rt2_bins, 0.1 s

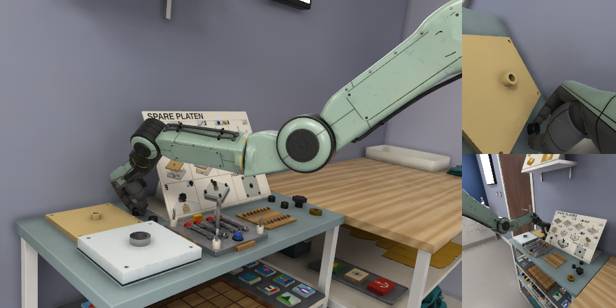R 791 211 21, 12 -40 -91, 98 20 4, 9, tips 19 35 148, 21 73 150, 8 54 76, -13 51 68. Base. Camera -92 691 377, 73 -66 -19, -65 -75 9

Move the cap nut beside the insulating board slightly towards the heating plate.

0 128 128 128 128 128 128 255 127 125 129 127 130 129 128 128 128 128 128 128 128 128 128
